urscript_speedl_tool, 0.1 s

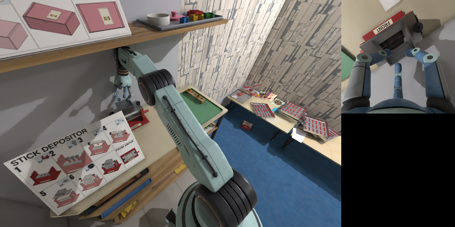R -286 489 591, -18 96 -20, -90 -9 42, 35, tips 0 -26 146, 23 13 146, -22 13 147. Base. Camera 1542, 0 73 69, 100 0 0

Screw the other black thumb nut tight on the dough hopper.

speedl(in_tool([-0.191, -0.158, -0.033, -0.31, -0.01, -0.33]), a=5)
rq_move(190)
set_thumb([0.000, 0.000, 0.000])
set_index([0.000, 0.000, 0.000])
set_middle([0.000, 0.000, 0.000])
set_base([0.000, 0.000, 0.00])
